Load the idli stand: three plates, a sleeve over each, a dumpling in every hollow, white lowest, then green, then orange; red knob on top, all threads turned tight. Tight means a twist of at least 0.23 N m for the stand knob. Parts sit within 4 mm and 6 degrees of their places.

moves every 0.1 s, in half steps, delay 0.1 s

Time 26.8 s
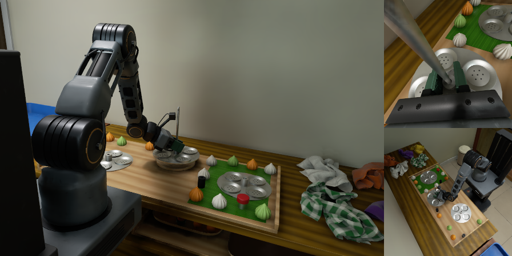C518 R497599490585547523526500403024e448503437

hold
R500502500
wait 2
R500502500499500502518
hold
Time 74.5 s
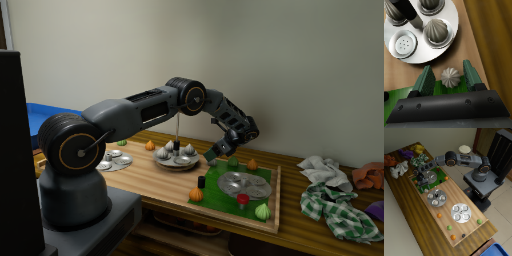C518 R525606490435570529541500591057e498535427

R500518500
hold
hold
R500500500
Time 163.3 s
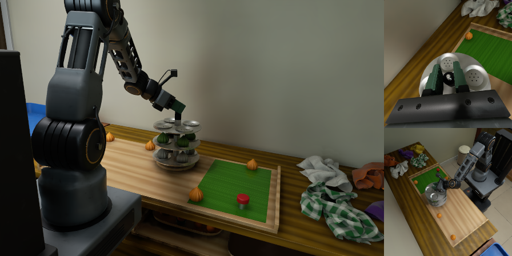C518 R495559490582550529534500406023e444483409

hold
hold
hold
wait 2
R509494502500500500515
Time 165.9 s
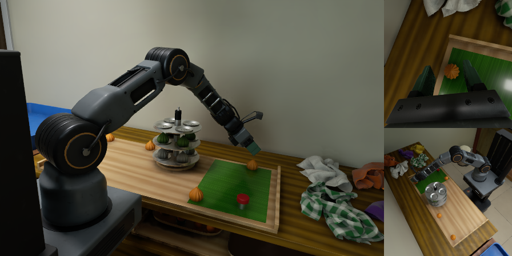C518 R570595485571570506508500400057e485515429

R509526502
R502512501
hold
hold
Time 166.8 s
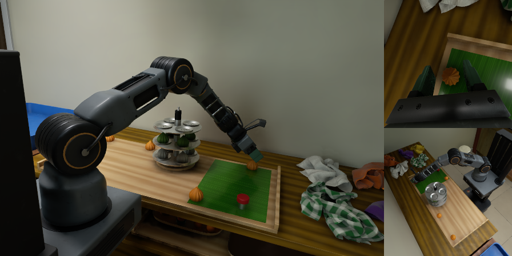C518 R573603485570571505508500400057e488523431

R500538503
R499530502
R498520499
hold
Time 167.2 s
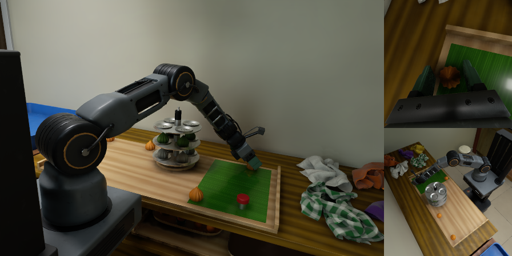C518 R573609485570571505508500400057e489526432

hold
R500500500
hold
R500500500500500500479
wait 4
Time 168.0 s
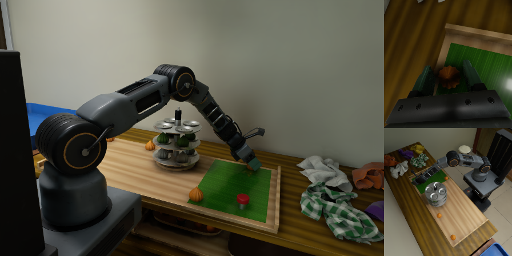C518 R573609485571571505508500400054e489527432

hold
hold
hold
hold
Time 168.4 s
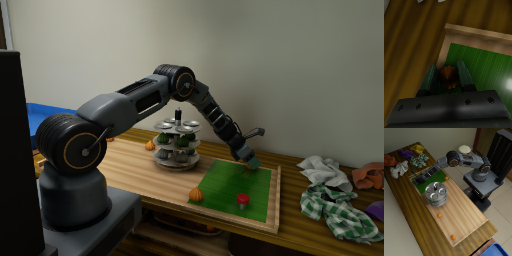C518 R573609485571571505508500400037e489527432

hold
R500490500
R496476499
R484456498
R471442496
R449432492
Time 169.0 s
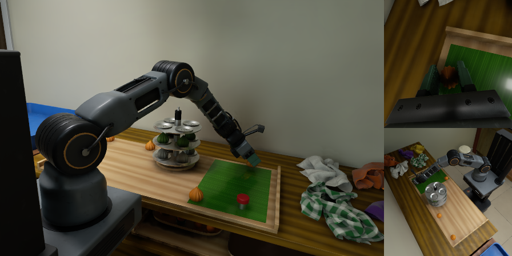C518 R570603485571571506508500400037e486519430

R431430489
R419428488
R415432487
R413432486
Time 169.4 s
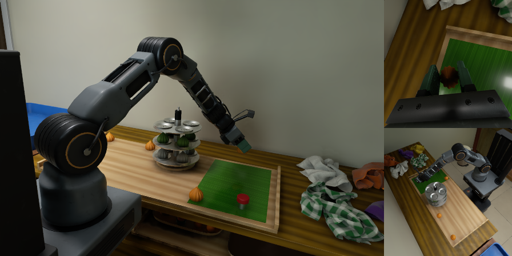C518 R558590483571571506508500400037e478507427

R415432484
R416430486
R417432484
R415434484
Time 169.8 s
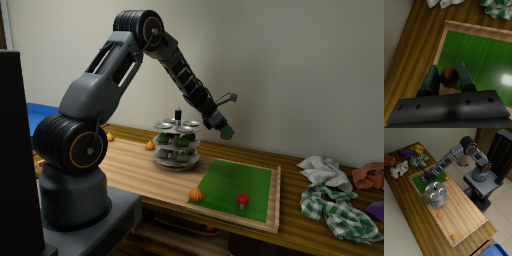C518 R540576480571571506508500400037e466493419

R411438487
R407446489
R404454489
R398458490
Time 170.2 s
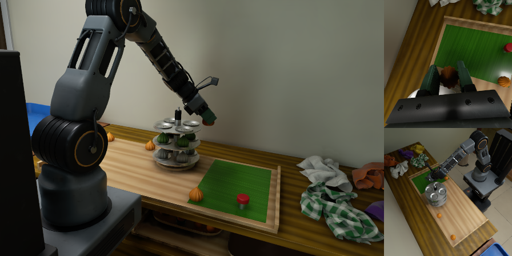C518 R521563477571571506508500400037e454484409

R394462492
R394472499
R397484509
R406506523
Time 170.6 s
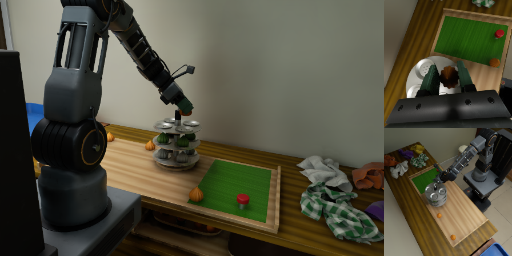C518 R499555475570571506508500400037e445480401

R422528532
R449548532
R473556523
R491548513
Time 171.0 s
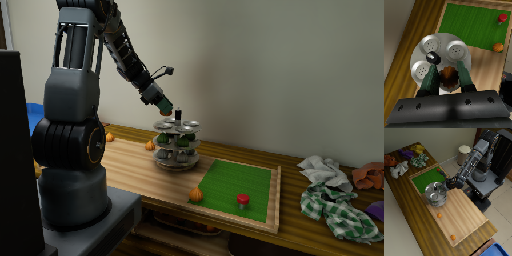C518 R483560481570571505508500400037e441482406

R496532505
hold
R501504498
hold
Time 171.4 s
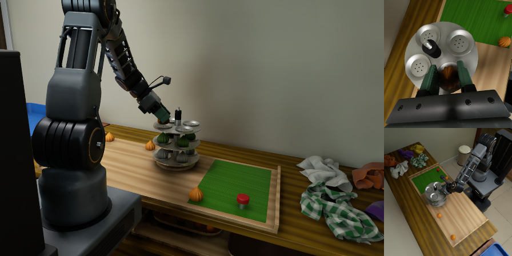C518 R481567482570571505507500400037e441484411

hold
hold
R500506500
R499512502
R499514502
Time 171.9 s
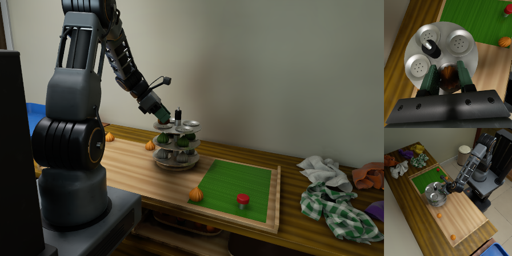C518 R482568482570571505508500400037e441484411

R500510500
R500506497
hold
R500500500
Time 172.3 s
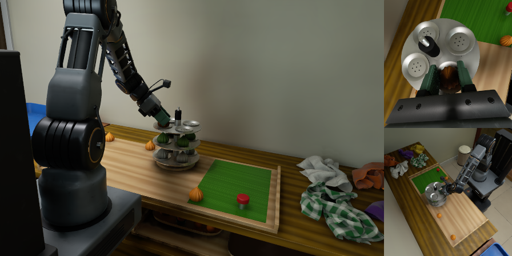C518 R482570482570571505508500400037e441484412

hold
R500500500500500500521
hold
hold
hold
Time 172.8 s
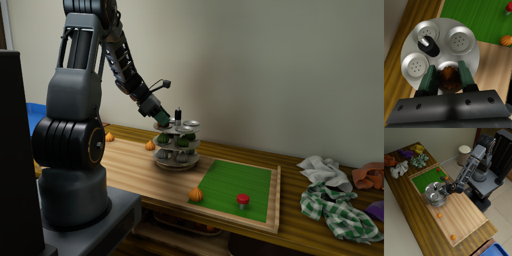C518 R482570482570571505508500400046e441484412

hold
hold
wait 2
R492496504500504500500
R480490510500508503500
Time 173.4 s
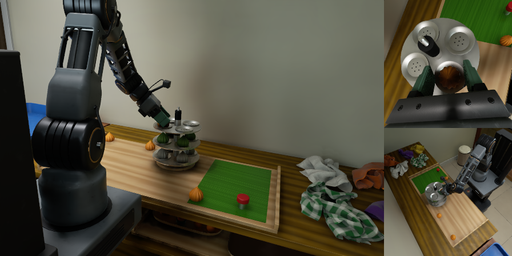C518 R482570482570571505508500400058e441484412

R463486520499514504500
R450484531500522507500
R445496551500530510500
R446514567501534513500
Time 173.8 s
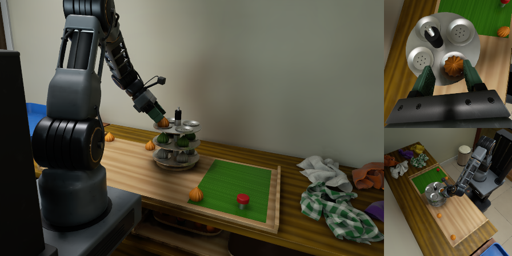C518 R473567487567574496494500400058e439488419

R452532572502534514500
R458542571505536514500
R472556569505534514500
R485572568505534514500
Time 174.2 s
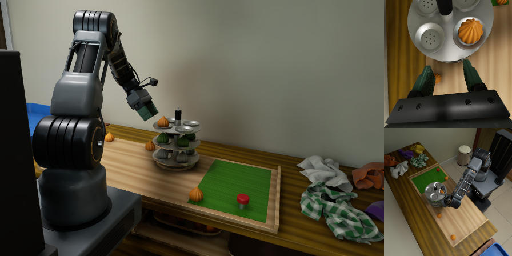C518 R464572500558579483472500404058e437498432

R498584563506532512500
R507588555507528510500
R509582542506522509500
R509570529505514506500
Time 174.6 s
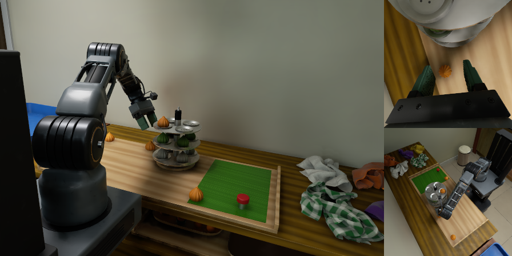C518 R462589514546585474451500413058e439518448

R505550514503508502500
R504532505
R502514501
hold
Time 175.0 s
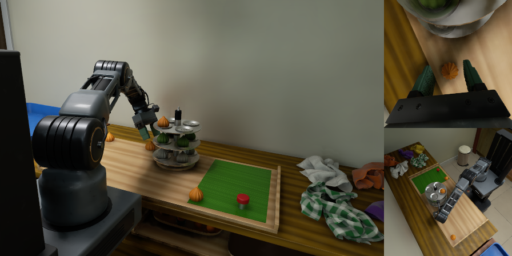C518 R463600518541586472444500417058e440528453

hold
R502514501
R502530501
R500540500
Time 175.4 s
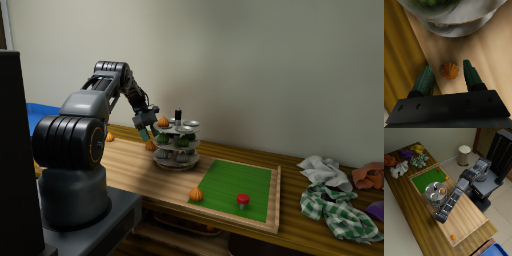C518 R463601518542587472444500417058e440529453

R500538500
R500530500
R501518498
R501506498
